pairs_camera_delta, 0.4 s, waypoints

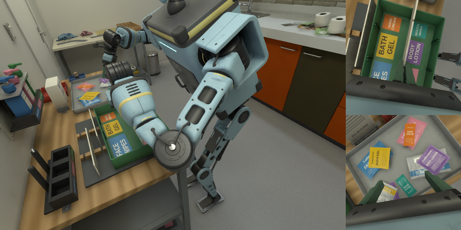R -401 -259 1124, -34 78 52, -8 -58 81, 110. L -193 -20 766, -11 54 83, 88 -34 34, 4. Base. Camera 1352, -9 -80 -59

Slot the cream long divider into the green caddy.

R: position x=+1 y=+1 z=+0 | L: position x=-2 y=+2 z=+2 grip=-4 | base forward=+0 left=+0 turn_left=+0.0
